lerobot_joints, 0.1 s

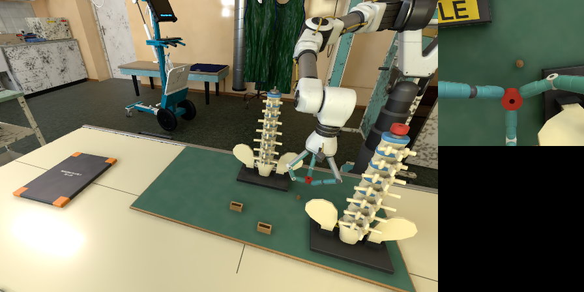R joints 81 45 -104 52 -87 69 -46, 644 -400 769, 0 -6 -100, -59 -81 5, 20, tips 0 -16 166, 15 9 166, -14 8 167. Torso joints 369. Base. Camera 1246 -485 1253, -80 -30 -52, -34 94 -1
{"j1.pos": 80.9, "j2.pos": 45.1, "j3.pos": -103.8, "j4.pos": 52.5, "j5.pos": -86.8, "j6.pos": 68.6, "j7.pos": -45.7, "grip.pos": 12, "thumb_x.pos": 0.0, "thumb_y.pos": -15.7, "thumb_z.pos": 166.1, "index_x.pos": 15.1, "index_y.pos": 8.7, "index_z.pos": 166.3, "middle_x.pos": -13.9, "middle_y.pos": 8.3, "middle_z.pos": 166.7, "t1.pos": 368.6, "forward.pos": 0.0, "left.pos": 0.0, "turn_left.pos": 0.0}

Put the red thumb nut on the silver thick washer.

{"j1.pos": 87.6, "j2.pos": 48.6, "j3.pos": -102.8, "j4.pos": 58.2, "j5.pos": -87.2, "j6.pos": 75.3, "j7.pos": -50.2, "grip.pos": 3, "thumb_x.pos": 0.0, "thumb_y.pos": -9.6, "thumb_z.pos": 162.9, "index_x.pos": 7.0, "index_y.pos": 4.2, "index_z.pos": 162.2, "middle_x.pos": -5.6, "middle_y.pos": 3.2, "middle_z.pos": 162.1, "t1.pos": 368.6, "forward.pos": 0.0, "left.pos": 0.1, "turn_left.pos": 0.0}
